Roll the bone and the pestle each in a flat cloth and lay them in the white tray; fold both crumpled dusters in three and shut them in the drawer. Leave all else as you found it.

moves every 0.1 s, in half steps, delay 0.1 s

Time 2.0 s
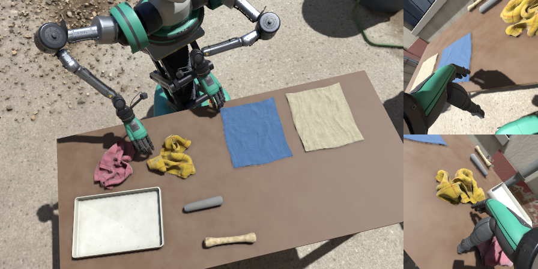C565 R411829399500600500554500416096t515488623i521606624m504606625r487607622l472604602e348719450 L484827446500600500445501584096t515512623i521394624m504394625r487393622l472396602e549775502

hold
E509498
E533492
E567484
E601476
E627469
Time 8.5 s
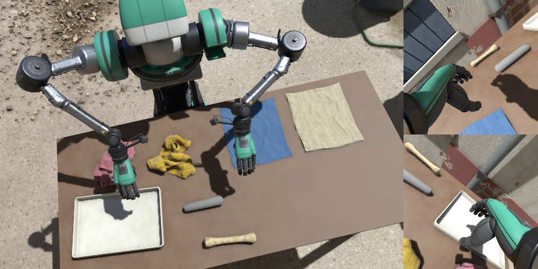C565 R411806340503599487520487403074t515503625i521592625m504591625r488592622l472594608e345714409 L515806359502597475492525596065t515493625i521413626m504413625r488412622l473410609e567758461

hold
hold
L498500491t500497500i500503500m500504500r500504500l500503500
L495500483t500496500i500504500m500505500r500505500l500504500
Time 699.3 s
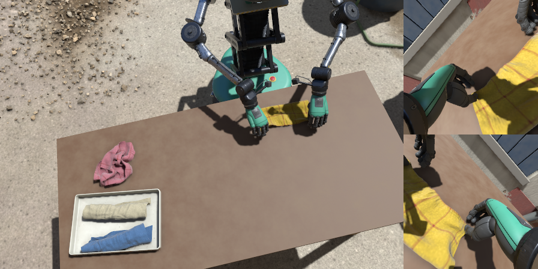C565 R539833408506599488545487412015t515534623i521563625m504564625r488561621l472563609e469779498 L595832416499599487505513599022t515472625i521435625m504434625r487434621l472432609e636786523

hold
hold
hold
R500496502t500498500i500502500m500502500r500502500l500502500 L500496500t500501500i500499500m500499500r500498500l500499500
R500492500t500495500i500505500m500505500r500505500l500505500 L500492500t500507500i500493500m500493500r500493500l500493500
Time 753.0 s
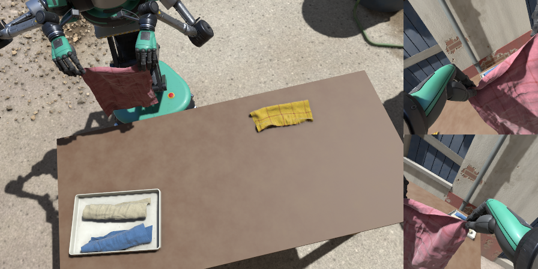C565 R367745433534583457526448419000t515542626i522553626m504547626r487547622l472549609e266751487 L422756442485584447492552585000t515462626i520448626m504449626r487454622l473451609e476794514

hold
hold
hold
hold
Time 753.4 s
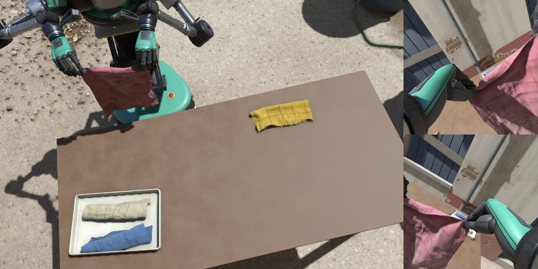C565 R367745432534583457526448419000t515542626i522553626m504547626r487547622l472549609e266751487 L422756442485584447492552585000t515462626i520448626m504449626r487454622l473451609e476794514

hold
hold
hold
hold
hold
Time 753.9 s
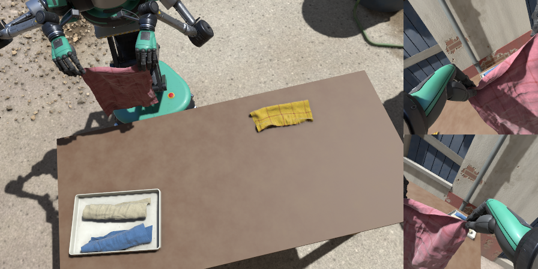C565 R367745432534583457526448419000t515542626i522553626m504547626r487547622l472549609e266751487 L422756442485584447492552585000t515462626i520448626m504449626r487454622l473451609e476794514

hold
hold
hold
R500502500 L500504502
R500506500 L500508500
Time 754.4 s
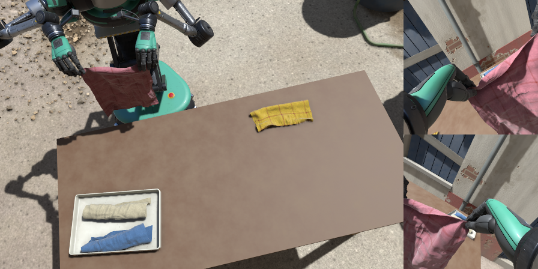C565 R367745432534583457526448419000t515542626i522553626m504547626r487547622l472549609e266751487 L422756442485584447492552585000t515462626i520448626m504449626r487454622l473451609e476794514

R500516500 L500516500
R500524498 L500522498
R500530498 L500530498
R502534498 L500536498
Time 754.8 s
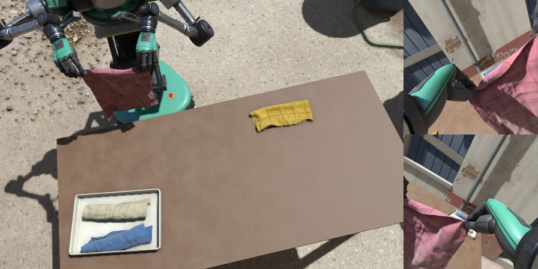C565 R367748432534583457526448419000t515542626i522553626m504547626r487547622l472549609e265752487 L422759442485584447492552585000t515462626i520448626m504449626r487454622l473451609e476796517

R500536498 L500538498
R501538496 L500538498e510514533
R500536498 L500536498
R500536498 L500536498
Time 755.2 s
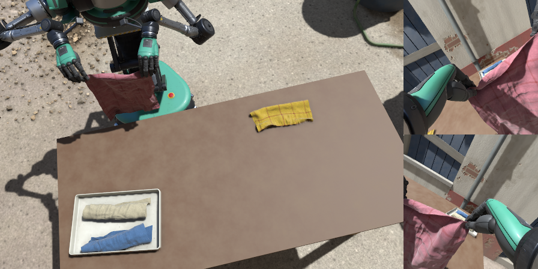C565 R367756432534583457526448419000t515542626i522553626m504547626r487547622l472549609e264755489 L422766441485584447492552585000t515462626i520448626m504449626r487454622l473451609e477800523

R501534494 L501534494
R502530488 L502532490
R504524478 L504524480
R506518471 L506518473
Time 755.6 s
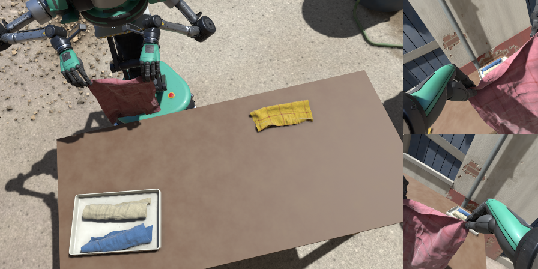C565 R367763430534584457526448419000t515542626i522553626m504547626r487547622l472549609e263757490 L422773440485584447492552585000t515462626i520448626m504449626r487454622l473451609e478802528

R507514465 L507512467
R508510463 L508510463
R508508461e516502483 L508510463
R508508461 L508510463
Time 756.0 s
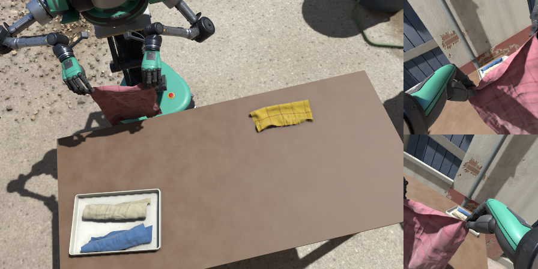C565 R369766424534584457526448419000t515542626i522553626m504547626r487547622l472549609e265759487 L423777434485584447492552585000t515462626i520448626m504449626r487454622l473451609e477802527

R508512459 L508514463
R508520459 L508518463
R509526457 L508524463498498500500
R509530457 L508530463
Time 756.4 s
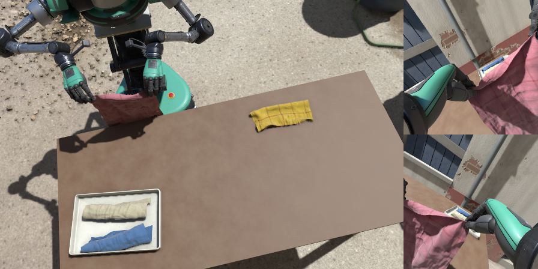C565 R370769415534584457526448419000t515542626i522553626m504547626r487547622l472549609e269760484 L425779426485584447492552585000t515462626i520448626m504449626r487454622l473451609e475802525

R509534457 L508534463
R508534459498500498500 L508532463
R508534459 L507532465498500502500
R509536457 L507534465
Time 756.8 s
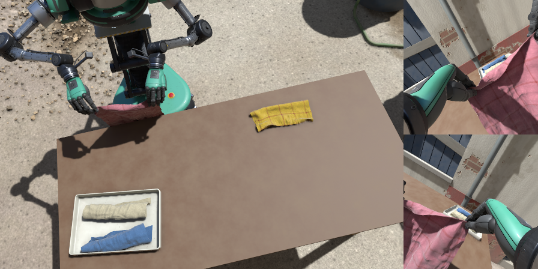C565 R372775406535583457526447419000t515542626i522553626m504547626r487547622l472549609e272764481 L426786418485583447492553585000t515462626i520448626m504449626r487454622l473451609e473804525

R509534457498502500500 L507534465
R509534457e519512486 L508534463
R509534457 L508532463
R509532457 L507532465498500500500
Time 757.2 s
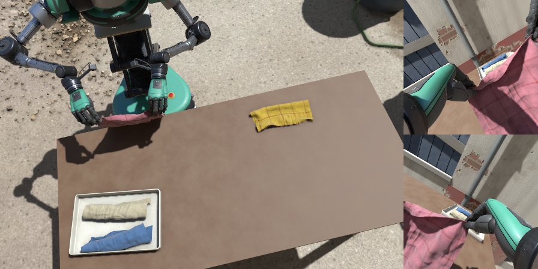C565 R374783398535583456525447419000t515542626i522553626m504547626r487547622l472549609e276767478 L428793411485583446492553584000t515462626i520448626m504449626r487454622l473451609e471805524

R508534461 L507530467
R508532463498500500500 L506530469
R508532463 L506528469
R507530465 L506528471
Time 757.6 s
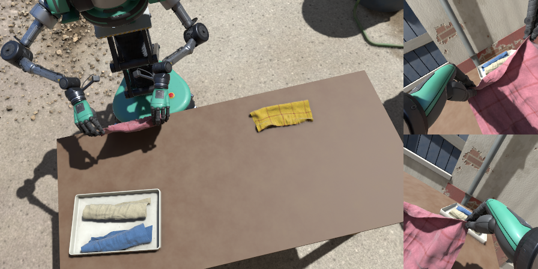C565 R376790389535583456525446419000t515542626i522553626m504547626r487547622l472549609e280770475 L429799404485583446492554584000t515462626i520448626m504449626r487454622l473451609e469805522

R507530465 L506526471
R507530465 L506526473
R507530465 L506526473
R507528467 L506526473e495496487
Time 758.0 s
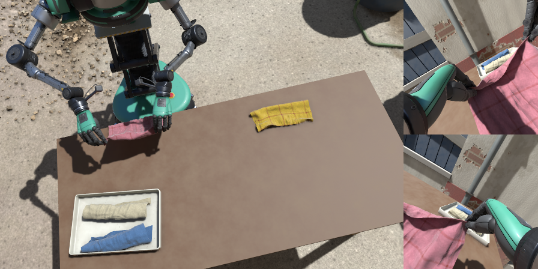C565 R377796382535583456525446420000t515542626i522553626m504547626r487547622l472549609e285773473 L431805398485583446492554584000t515462626i520448626m504449626r487454622l473451609e467805519

R507526467 L506524473e495494485
R507524467 L506522473
R506518469 L505516475
R506514473e523496488 L505510476
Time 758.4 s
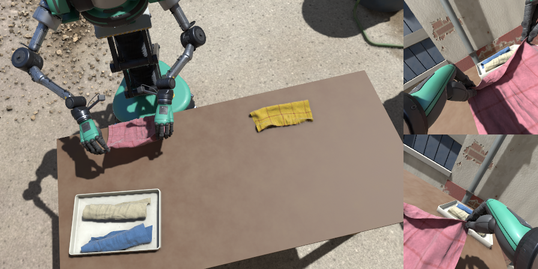C565 R379802375535583456525446420000t515542626i522553626m504547626r487547622l472549609e291775471 L432810392485583446492554584000t515462626i520448626m504449626r487454622l473451609e466804516

R506510473 L505506476
R506506473 L505502476
R505508475 L505504476
R503506474 L505502476
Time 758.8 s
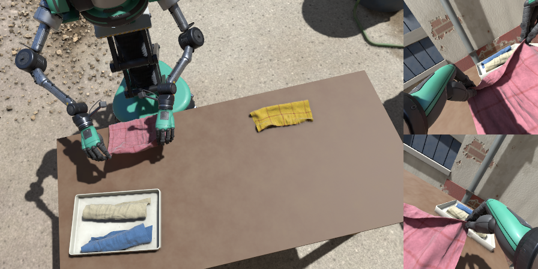C565 R380804369535583456525446420000t515542626i522553626m504547626r487547622l472549609e295775469 L433812387485583446492554584000t515462626i520448626m504449626r487454622l473451609e464802513

R505504476 L504504480
R504502480 L504502482
R503502486 L502500488
R500502490 L502500492
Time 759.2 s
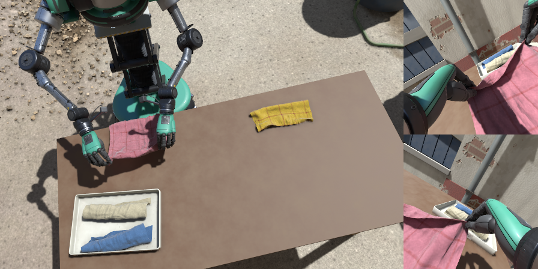C565 R381806364535583456525446420000t515542626i522553626m504547626r487547622l472549609e299774467 L434813383485583446492554584000t515462626i520448626m504449626r487454622l473451609e462801510

R501500496
hold
hold
hold
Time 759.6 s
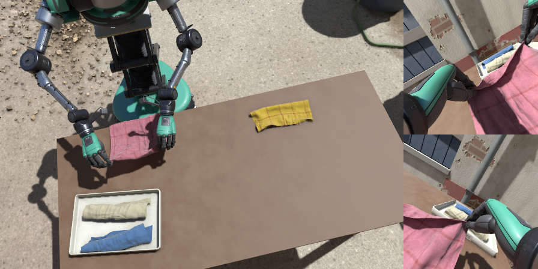C565 R381806363535582455525446420000t515542626i522553626m504547626r487547622l472549609e301774466 L434813381485583446492554584000t515462626i520448626m504449626r487454622l473451609e462800509

hold
hold
hold
hold
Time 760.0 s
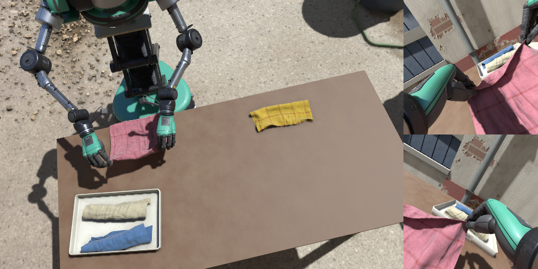C565 R381806363535582455525446420000t515542626i522553626m504547626r487547622l472549609e301774466 L434813382485583446492554584000t515462626i520448626m504449626r487454622l473451609e462800509

hold
hold
hold
hold
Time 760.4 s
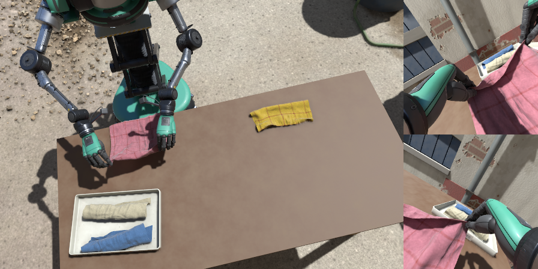C565 R381806363535582455525446420000t515542626i522553626m504547626r487547622l472549609e301774466 L434813382485583446492554584000t515462626i520448626m504449626r487454622l473451609e462800509

R500500498
R501500496 L500500498
R503500495 L503500495
R504500491 L504500493
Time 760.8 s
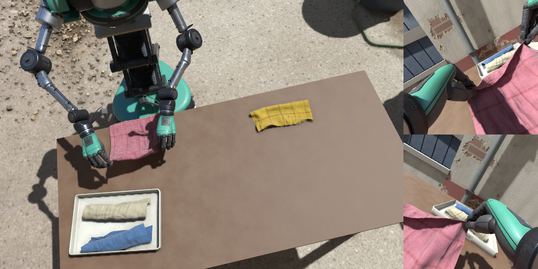C565 R381806363535582455525446420000t515542626i522553626m504547626r487547622l472549609e301774466 L434813381485583446492554584000t515462626i520448626m504449626r487454622l473451609e462800509

R507500487 L504498491
R507500485 L504500489
R507500485 L506500489
R505502487 L506500493
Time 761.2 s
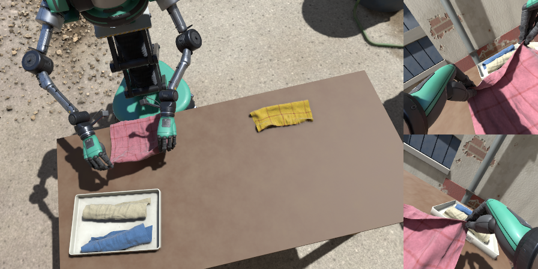C565 R382806360535582455525446420000t515542626i522553626m504547626r487547622l472549609e304773465 L435813379485583446492554584000t515462626i520448626m504449626r487454622l473451609e461799508

R504500491 L503498495
hold
R500498498
L500500500
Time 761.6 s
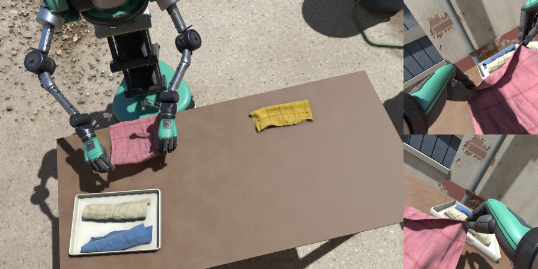C565 R383807358535582455525446420000t515542626i522553626m504547626r487547622l472549609e306773464 L436813378485583446492554584000t515462626i520448626m504449626r487454622l473451609e461798506

hold
hold
hold
hold
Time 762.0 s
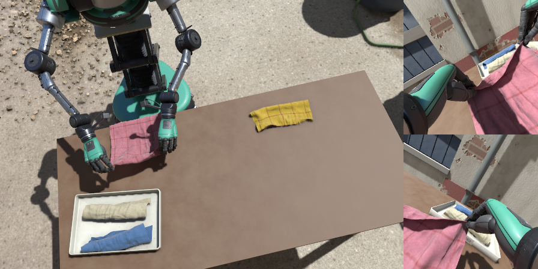C565 R383807358535582455525446420000t515542626i522553626m504547626r487547622l472549609e307773464 L436813378485583446492554584000t515462626i520448626m504449626r487454622l473451609e461798506

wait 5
R500500500
R500500498 L500500498
R501500494 L501500494
R502498492 L502498492
R503498495 L502498492
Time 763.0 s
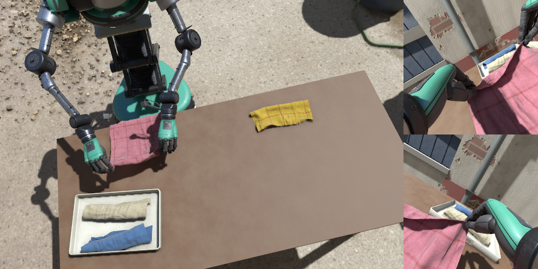C565 R383807357535582455525446420000t515542626i522553626m504547626r487547622l472549609e307773464 L436813377485583446492554584000t515462626i520448626m504449626r487454622l473451609e461798506

R503500496
hold
hold
hold
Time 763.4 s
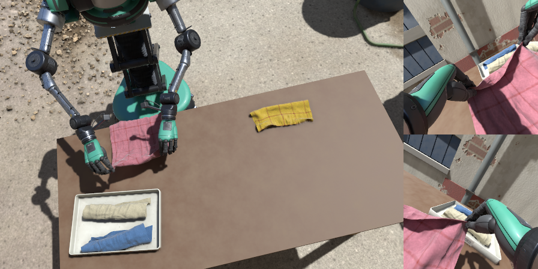C565 R384807356535582455525446420000t515542626i522553626m504547626r487547622l472549609e309772464 L436813376485583446492554584000t515462626i520448626m504449626r487454622l473451609e460797505

hold
R497498504 L500500502
R496500509 L499502504
R496500520 L498506510498500500500
R496502530498500500500 L497508514
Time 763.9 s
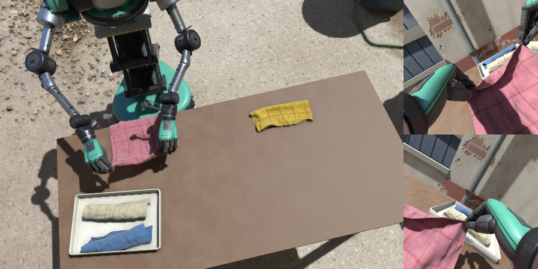C565 R383807358535582455525446420000t515542626i522553626m504547626r487547622l472549609e307773464 L436813377485583446492554584000t515462626i520448626m504449626r487454622l473451609e460797505

R492500537 L496508518498498500500
R492502541498500498500 L498510520498498500500
R490502541496500497500 L496512522496500499500
R491504543e463518519 L496514520
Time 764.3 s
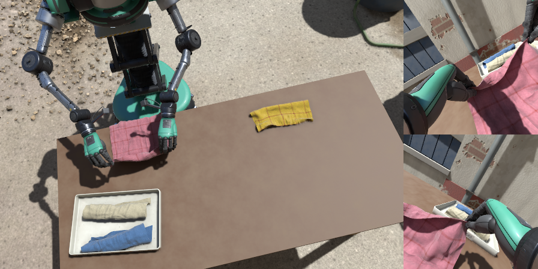C565 R382807365536581454524445420000t515542626i522553626m504547626r487547622l472549609e301776467 L435816380486582444491555583000t515462626i520448626m504449626r487454622l473451609e461800509

R492508541498500500500e465516519 L496514520496500501500
R492516541498500500500e471518521 L496514520
R492524539496502497500e477526524 L498518520
R492526537e481528525 L496516520496500499500
